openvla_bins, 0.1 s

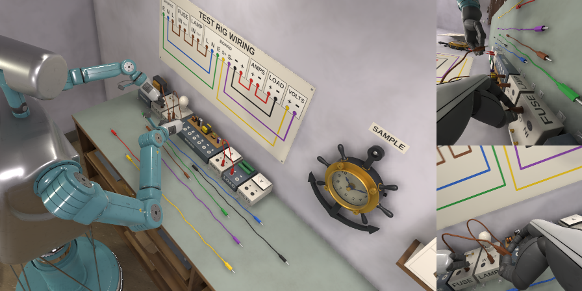R -203 -104 1437, -31 -30 90, 95 -13 28, 1, tips 18 34 106, 18 56 109, 6 45 64. L -264 -197 1590, 34 33 88, -66 -58 48, 0, tips 12 -39 124, 15 -59 126, 6 -45 63. Base. Camera 1136, 13 -67 -73

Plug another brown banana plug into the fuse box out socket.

128 128 128 128 128 128 0 128 128 128 128 128 128 128 128 128 129 127 126 128 128 128 0 128 128 128 128 128 128 128 128 128 128 128 128
